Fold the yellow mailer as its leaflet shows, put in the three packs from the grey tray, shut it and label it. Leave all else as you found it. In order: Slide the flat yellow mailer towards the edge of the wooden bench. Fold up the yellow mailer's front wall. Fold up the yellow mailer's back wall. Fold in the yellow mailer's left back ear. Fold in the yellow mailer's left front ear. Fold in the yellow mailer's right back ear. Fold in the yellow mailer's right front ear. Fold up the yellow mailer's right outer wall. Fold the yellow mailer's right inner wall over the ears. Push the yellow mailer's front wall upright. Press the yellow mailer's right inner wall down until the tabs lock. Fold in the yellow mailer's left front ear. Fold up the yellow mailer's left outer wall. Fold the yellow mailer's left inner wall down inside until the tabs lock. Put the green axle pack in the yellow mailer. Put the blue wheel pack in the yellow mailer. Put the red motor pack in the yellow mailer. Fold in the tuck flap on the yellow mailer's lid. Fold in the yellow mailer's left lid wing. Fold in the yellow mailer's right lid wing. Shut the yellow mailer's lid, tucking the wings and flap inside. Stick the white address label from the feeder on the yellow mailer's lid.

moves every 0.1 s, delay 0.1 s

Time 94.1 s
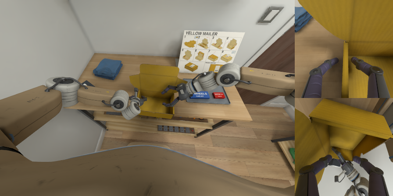C558 R531622326430571507495505400061t500458646i500535646e614550282 L484642342506566575600500492029t500524646i500479647e423572302 E505557

R540509497
R517504498
Ri500501500
hold
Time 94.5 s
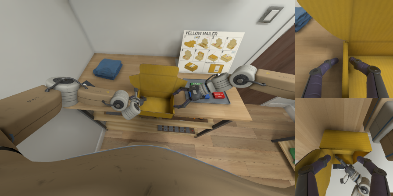C558 R541624325430572506491500400068t500458646i500542646e618550278 L484642342506566575600500492026t500521646i500479647e423572302 E505557

hold
hold
R498498499
hold
hold
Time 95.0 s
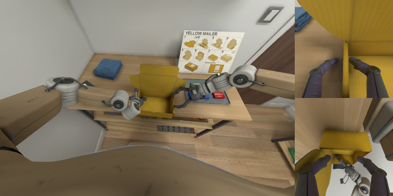C558 R541624325431572506492500400068t500458646i500542646e618550278 L484642342506566575600500492026t500521646i500479647e423572302 E505557

R498499499
hold
hold
R499499495500503499500 L502499500494503499500t500512500i500489500
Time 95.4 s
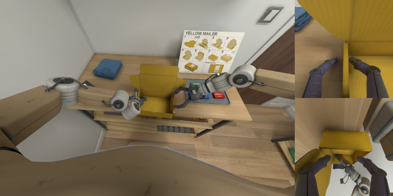C558 R541624325431572506492500400068t500458646i500542646e618550278 L484642342506566575600500492026t500521646i500479647e423572302 E505557

R500499492500505499500 L504499501487506496500t500521500i500479500
R500498493500504500500 L502490500480506487500i500481500
L500477498476504478500
L496463496474503474500t500504500e456477500
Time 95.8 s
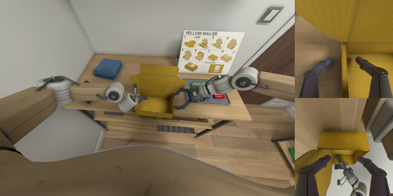C558 R541624323431572509487500401068t500458646i500542646e620550276 L486639341523580556597481487065t500541646i500460647e413570302 E505557

R499499499 L493456494473500475500
L493461493472491478500
L495473492471483483500
L497483493471478487500
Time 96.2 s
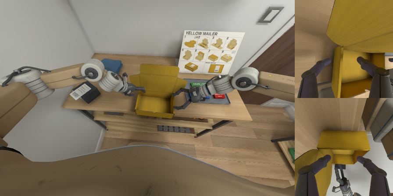C558 R541624323431572509487500401068t500458646i500542646e621550276 L485625338544585529587451510067t500542646i500459647e402562302 E505557

L497488493471475489500
L498492494471475490500
L498495494471475490500
L498498493471475490500
